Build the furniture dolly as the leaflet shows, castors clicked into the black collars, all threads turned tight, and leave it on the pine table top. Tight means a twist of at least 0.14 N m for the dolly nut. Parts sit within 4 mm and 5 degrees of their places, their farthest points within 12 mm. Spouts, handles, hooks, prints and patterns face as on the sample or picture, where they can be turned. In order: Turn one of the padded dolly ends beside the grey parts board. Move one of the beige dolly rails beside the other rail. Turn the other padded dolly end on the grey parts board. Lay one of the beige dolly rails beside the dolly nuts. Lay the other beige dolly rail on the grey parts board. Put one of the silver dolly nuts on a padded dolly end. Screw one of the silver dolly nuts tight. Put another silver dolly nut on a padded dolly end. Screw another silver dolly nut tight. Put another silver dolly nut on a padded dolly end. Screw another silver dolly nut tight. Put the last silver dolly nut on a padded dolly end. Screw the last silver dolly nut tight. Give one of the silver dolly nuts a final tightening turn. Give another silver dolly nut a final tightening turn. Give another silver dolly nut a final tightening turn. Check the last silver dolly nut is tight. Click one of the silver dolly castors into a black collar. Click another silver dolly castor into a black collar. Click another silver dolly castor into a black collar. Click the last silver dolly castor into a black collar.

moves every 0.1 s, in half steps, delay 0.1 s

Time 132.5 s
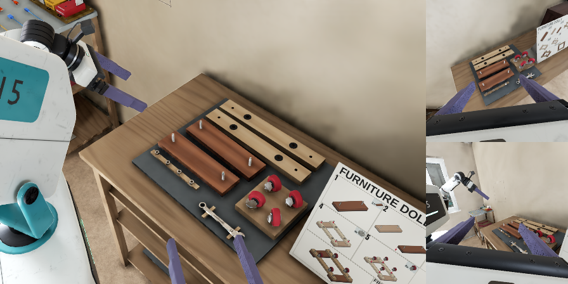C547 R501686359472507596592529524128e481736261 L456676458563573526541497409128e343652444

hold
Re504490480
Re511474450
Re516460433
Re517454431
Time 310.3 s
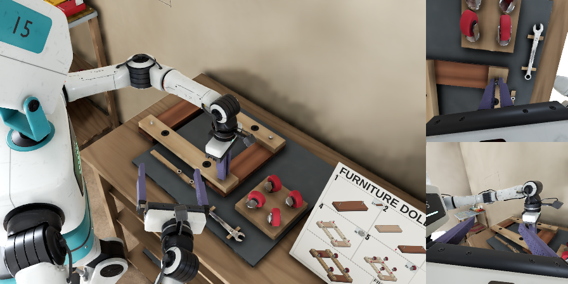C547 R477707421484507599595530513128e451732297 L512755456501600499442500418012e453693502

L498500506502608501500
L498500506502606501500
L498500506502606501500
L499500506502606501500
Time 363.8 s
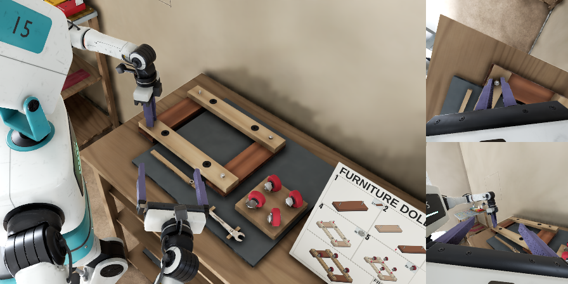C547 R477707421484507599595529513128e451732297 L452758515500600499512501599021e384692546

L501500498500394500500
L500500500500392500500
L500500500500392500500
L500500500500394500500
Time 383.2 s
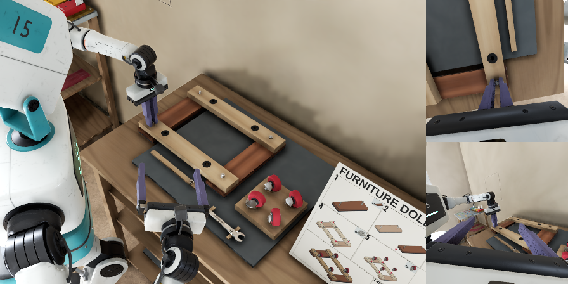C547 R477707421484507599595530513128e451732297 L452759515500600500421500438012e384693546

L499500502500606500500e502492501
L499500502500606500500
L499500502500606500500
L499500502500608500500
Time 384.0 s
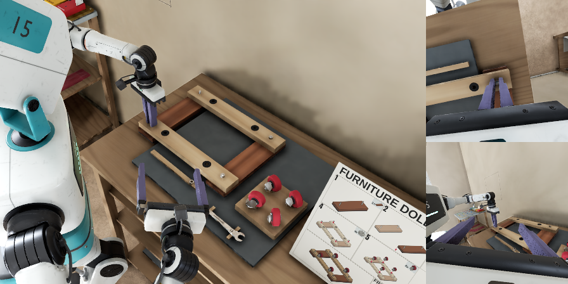C547 R477707421484507599595529513128e451732297 L452759515499600500441500581012e384693546

L502500501501608498500
L502498501501600498510e497494501
L502498501500562500509
L500498500500522500500
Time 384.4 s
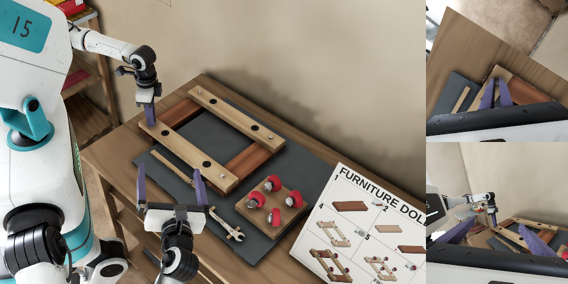C547 R477707421484507599595529513128e451732297 L452759515500600500516500599012e384693546

hold
L500500500500492500500
L500502500500454500500
L500502500500416500500
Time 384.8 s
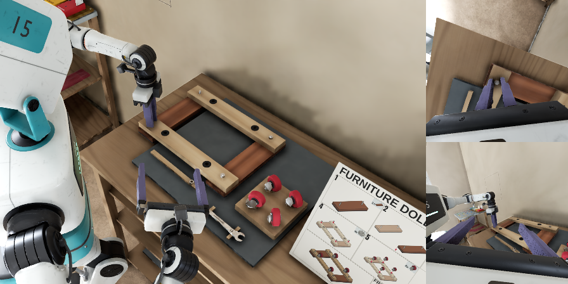C547 R477707421484507599595529513128e451732297 L452758515500600500523500597021e384692546

L500500500500398500500
L500500500500394500500
L500500500500392500500
L498500499500392500500e502492501
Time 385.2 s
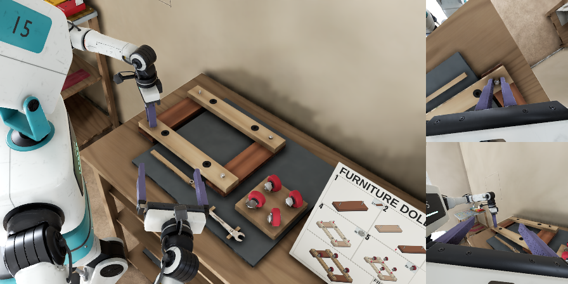C547 R477707421484507599595530513128e451732297 L452759515500600500455500589021e384693546

L498500499500394500500
L500500500500394500500
L500500500500392500500
L500500500500392500500
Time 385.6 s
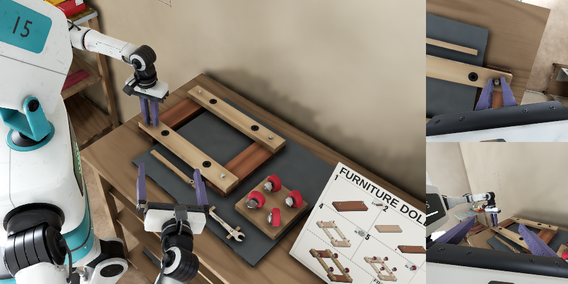C547 R477707421484507599595530513128e451732297 L452758515500600500404500529021e384692546

L500500500498394499500
L500500500500394500500
L500500500500392500500
L500500500500392500500
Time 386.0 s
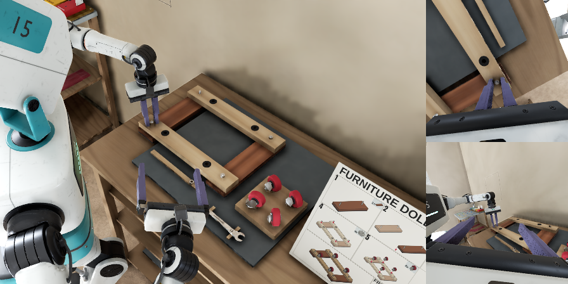C547 R477707421484507599595529513128e451732297 L452758515500600500413500451021e384693546

L500500500500394500500e502492501
L500500500500394500500
L502500501501394498500
L500500500500394500500
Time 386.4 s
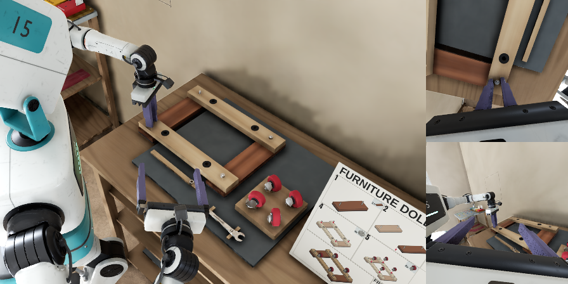C547 R477707421484507599595529513128e451732297 L452758515500600500475500403021e384692546

L500500500500392500500
L500500500500392500500
L500500500500394500500
L500500500500394500500
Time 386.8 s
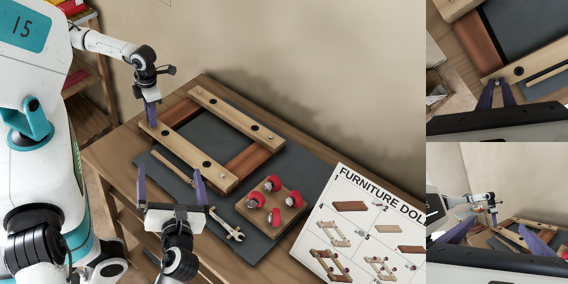C547 R477707421484507599595530513128e451732297 L452758515500600500553500415021e384693546

L500500500500394500500
L500500500500394500500e502494501
L500500500500392500500
L500500500500400500500
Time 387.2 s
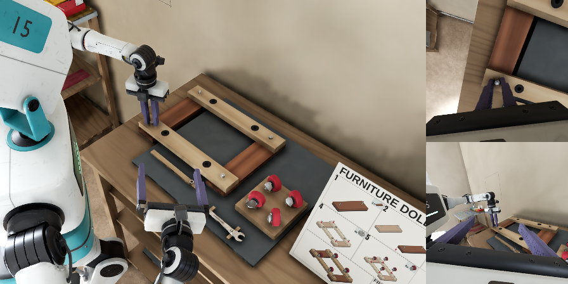C547 R477707421484507599595530513128e451732297 L452759515500600500598500479021e384693546

L498500499500438500500
L500500500500478500500
hold
L500500500500500500495
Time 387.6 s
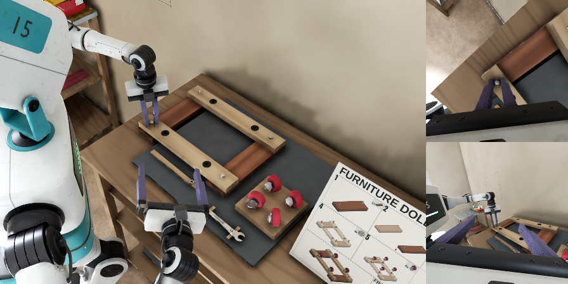C547 R477707421484507599595529513128e451732297 L452758515500600500596500527021e384692546

hold
hold
L500500500500500500495
hold
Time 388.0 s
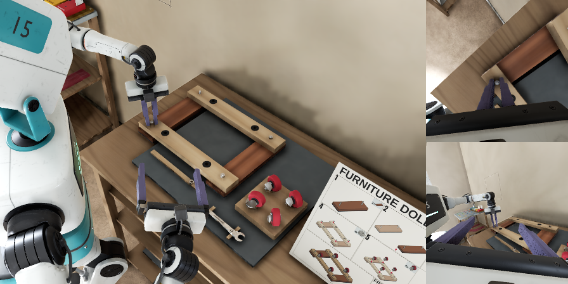C547 R477707421484507599595529513128e451732297 L452759515500600500596500527016e384692546

L500500500500500500496
hold
hold
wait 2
L500500500500546500500
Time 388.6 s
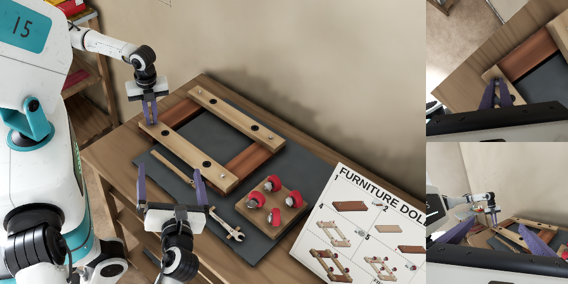C547 R477707421484507599595529513128e451732297 L452759515500600500596500527012e384692546

L500500500500590500500
L500500500500606500500
L500500500500606500500
L500500500500606500500
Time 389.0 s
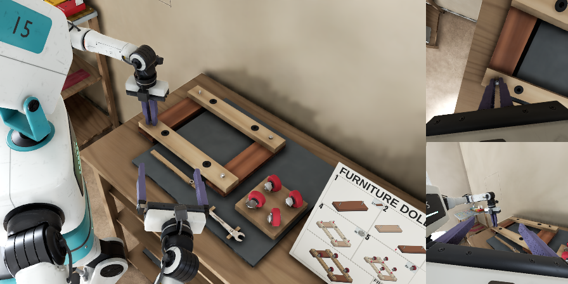C547 R477707421484507599595530513128e451732297 L452759515500600500594500465012e384693546

L500500500500608500500e502494501
L500500500500608500500
L500500500500606500500
L500500500500606500500
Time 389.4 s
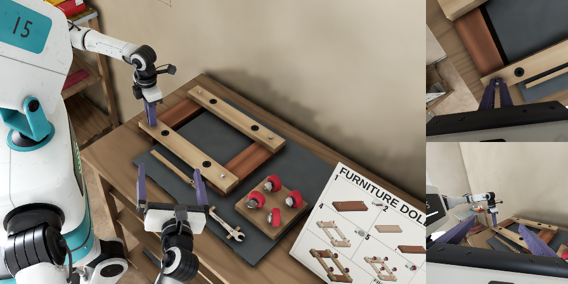C547 R477707421484507599595530513128e451732297 L452759515500600500539500408012e384692546

L500500500500608500500
L500500500500608500500
L500500500500606500500
L500500500500606500500e502492501
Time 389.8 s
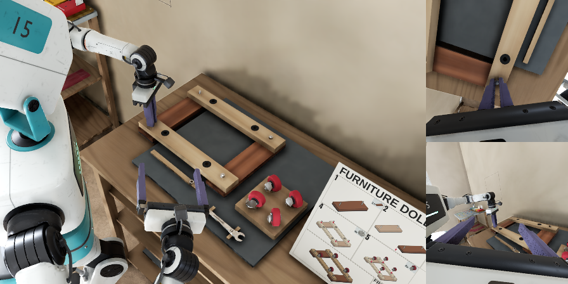C547 R477707421484507599595529513128e451732297 L452759515500600500461500408012e384693546

L499500502500606500500
L499500502500608500500
L499500502500608500500
L499500502500606500500
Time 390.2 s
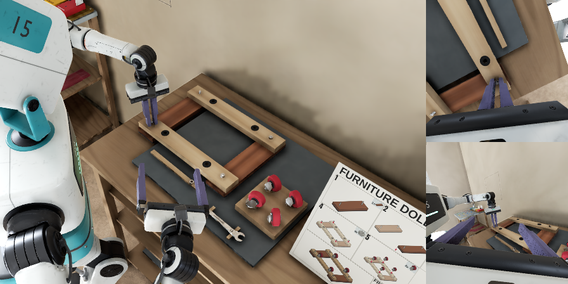C547 R477707421484507599595529513128e451732297 L452759515500600500406500465012e384692546

L499500502500606500500
L499500502500606500500
L500500500500608500500
L500500500500608500500
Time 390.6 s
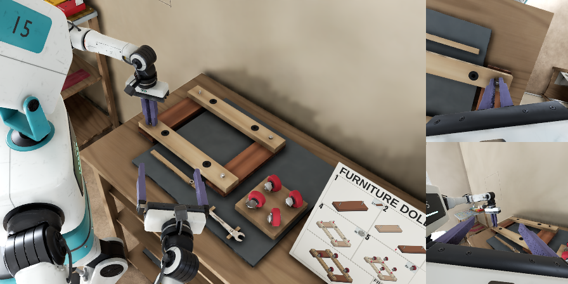C547 R477707421484507599595530513128e451732297 L452759515500600500410500543012e384693546

L502500501500606500500e499496502
L502500501500606500500
L502500501500608500500
L502500501501608498500
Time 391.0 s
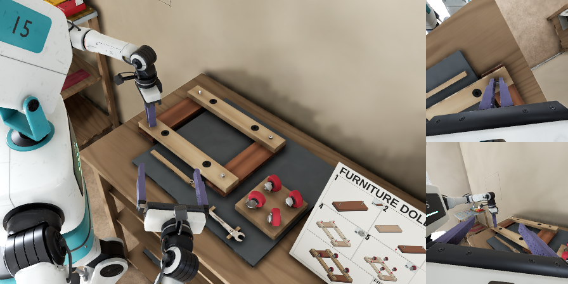C547 R477707421484507599595529513128e451732297 L452759515500600500468500595012e384692546

L502500501501600498510
L500498500500562500509
L500500500500522500500
L500500500
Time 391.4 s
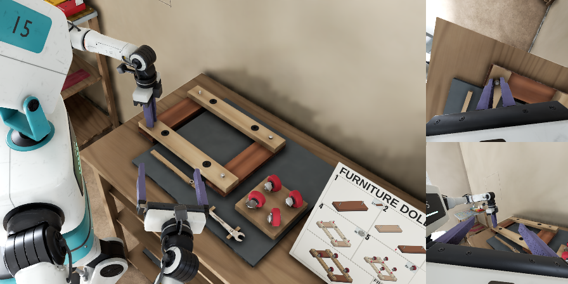C547 R477707421484507599595529513128e451732297 L452759515500600500525500597022e384693546

L500500500500492500500
L500500500500454500500
L500500500500414500500e502494501
L500500500500398500500
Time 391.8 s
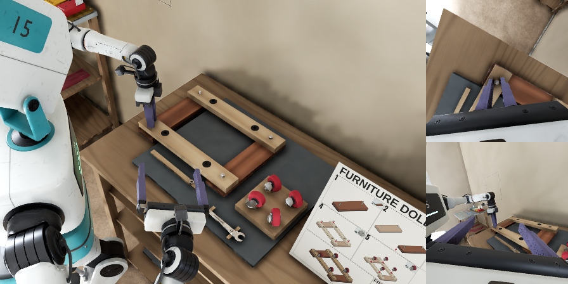C547 R477707421484507599595529513128e451732297 L452759515500600500503500600021e384693546

L500500500500394500500
L498500499500392500500
L500500500500394500500
L500500500500394500500
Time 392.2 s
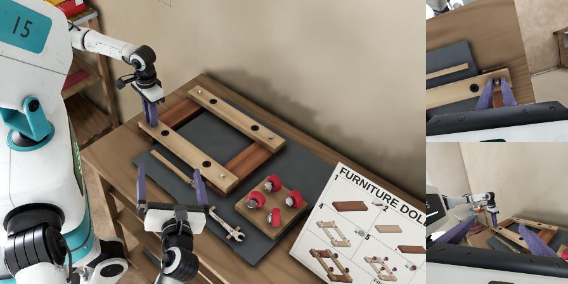C547 R477707421484507599595529513128e451732297 L452759515500600500430500572021e384693546

L500500500500392500500
L500500500500392500500e502494501
L500500500498394499500
L500500500498394499500
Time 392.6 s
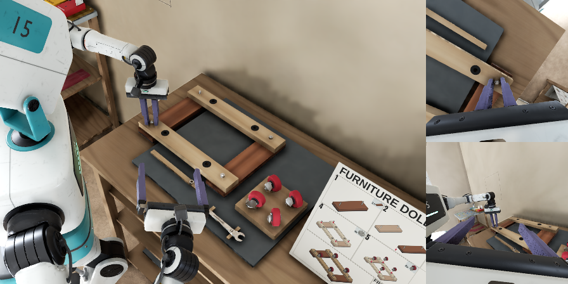C547 R477707421484507599595529513128e451732297 L452759515500600500400500499021e384692546

L500502500500394500500
L501500498500394500500
L501500498500392500500
L500500500500392500500
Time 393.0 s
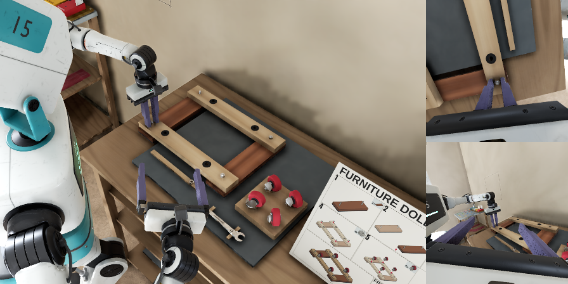C547 R477707421484507599595530513128e451732297 L452759515500600500431500428021e384693546

L499500502500394500500
L500500500500394500500e499494502
L500500500500392500500
L500500500500392500500
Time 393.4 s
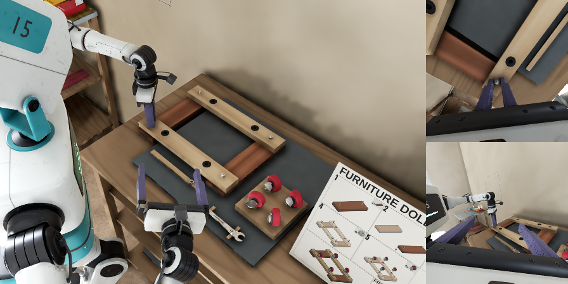C547 R477707421484507599595529513128e451732297 L452759515500600500505500400021e384693546

L500500500500394500500
L500500500500394500500
L500500500500394500500
L500500500500394500500
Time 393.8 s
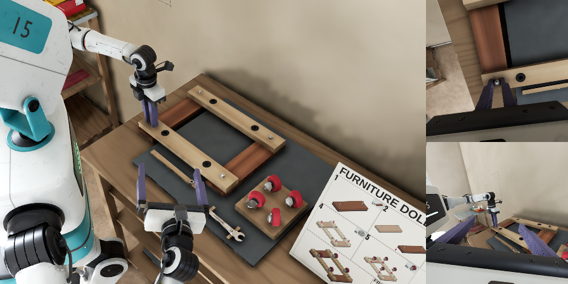C547 R477707421484507599595529513128e451732297 L452759515500600500575500434021e384693546

L500500500500392500500e500496500
L500500500500392500500
L500500500500400500500
L500502500500438500500
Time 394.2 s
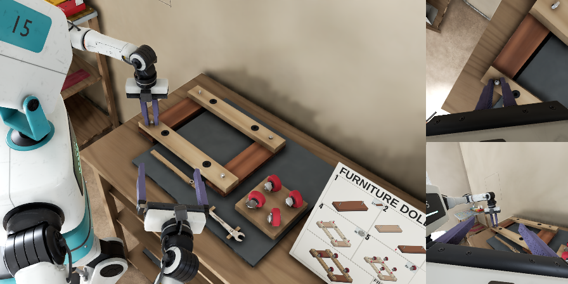C547 R477707421484507599595529513128e451732297 L452759515500600500600500508021e384693546

hold
hold
L500500500500500500495
hold
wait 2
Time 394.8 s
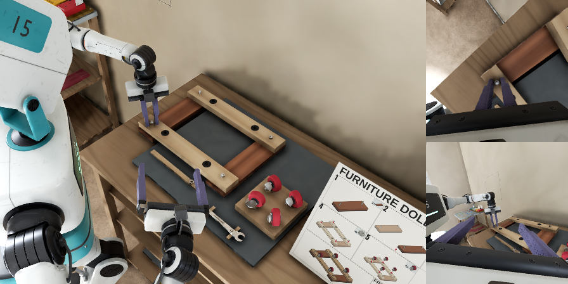C547 R477707421484507599595530513128e451732297 L452759515500600500596500526021e384693546

L500500500500500500495
hold
L500500500500500500496
hold
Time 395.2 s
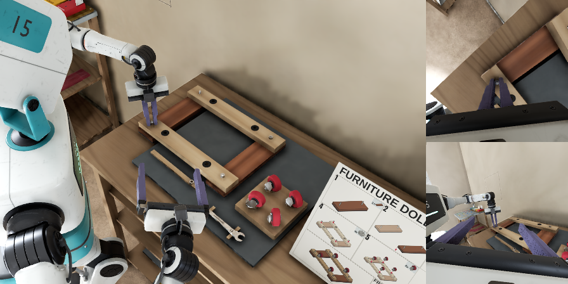C547 R477707421484507599595529513128e451732297 L452759515500600500596500526012e384693546

hold
hold
L500500500500546500500
L500500500500590500500
L500500500500604500500
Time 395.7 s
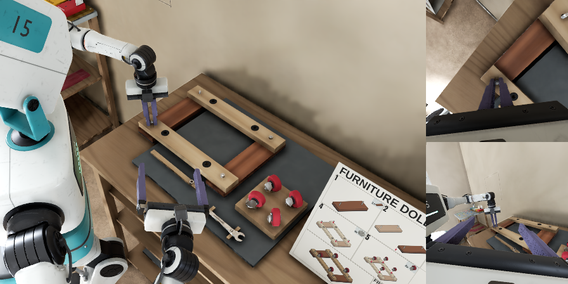C547 R477707421484507599595529513128e451732297 L452759515500600500600500503012e384693546

L500500500502606501500e504492502
L500500500502608501500
L500500500500608500500
L500500500500606500500
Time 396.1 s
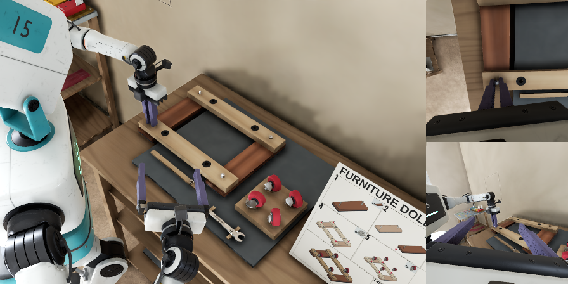C547 R477707421484507599595530513128e451732297 L452759515500600500572500431012e384692546

L500500500502606501500
L500500500500608500500
L500500500500608500500
L500500500500606500500
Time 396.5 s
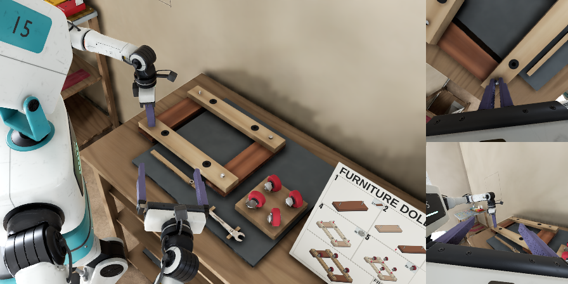C547 R477707421484507599595529513128e451732297 L452759515500600499500499400012e384693546

L500500500500606500500
L500500500500608500500e502494501
L500500500500608500500
L500500500500606500500
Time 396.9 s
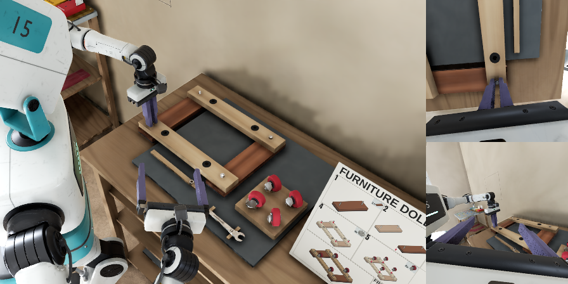C547 R477707421484507599595529513128e451732297 L452759515500600500428500431012e384693546

L500500500500606500500
L500500500500606500500
L500500500500608500500
L500500500502608501500
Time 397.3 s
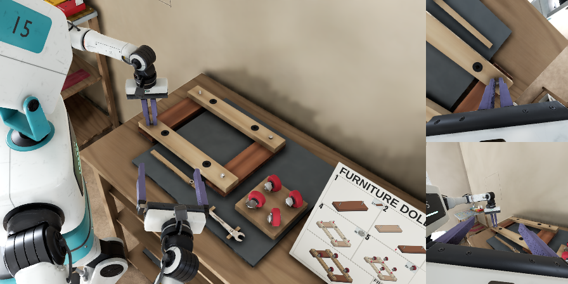C547 R477707421484507599595529513128e451732297 L452759515500600499400500504012e383693546

L500500500502606501500
L500500500502606501500e506492501
L500500500500608500500
L502500501500608500500
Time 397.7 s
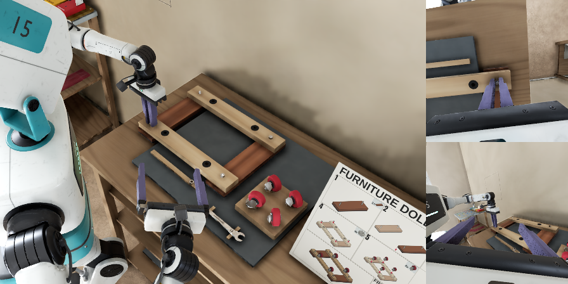C547 R477707421484507599595529513128e451732297 L452759515500600500433500574012e383692546

L502500501502606501500
L502500501502606501500
L501500498500600500510
L500500500500564500509
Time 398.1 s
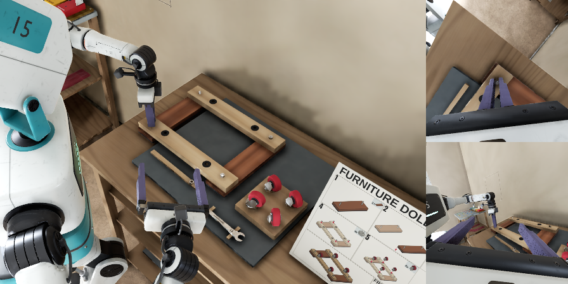C547 R477707421484507599595529513128e451732297 L452759515500600500507500600012e384692546

hold
hold
hold
hold
hold
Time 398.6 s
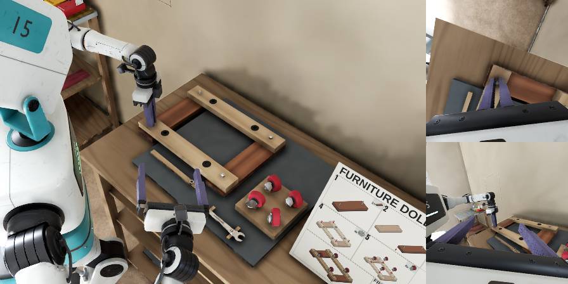C547 R477707421484507599595529513128e451732297 L452759515500600500525500597012e384693546

hold
L501500498500492500500
L501500498500456500500
L500500500500416500500
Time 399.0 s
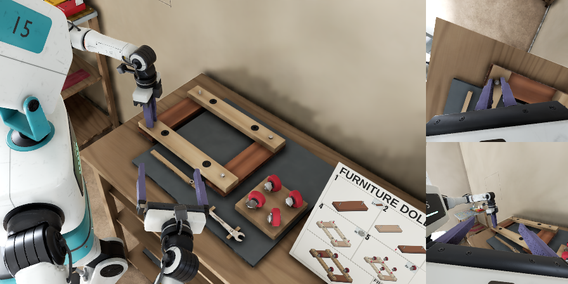C547 R477707421484507599595529513128e451732297 L452759515500600500523500597021e384693546

L499500502500398500500
L499500502500394500500e500496500
L502500501500392500500
L502502501500392500500
